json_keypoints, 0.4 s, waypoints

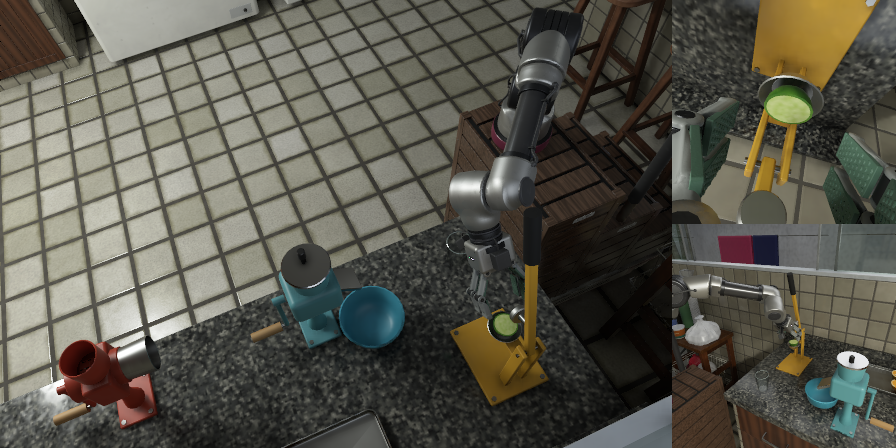R 720 468 222, -1 64 -77, -100 -1 0, 80. Camera 1113 771 1220, -13 -53 -84, -92 38 -10
{"arm": {"points": [721.0, 392.1, 315.0, 770.1, 469.0, 222.4, 670.4, 467.7, 222.2]}}

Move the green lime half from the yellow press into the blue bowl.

{"arm": {"points": [720.5, 428.7, 276.2, 769.7, 505.9, 184.2, 670.6, 504.9, 183.7]}}
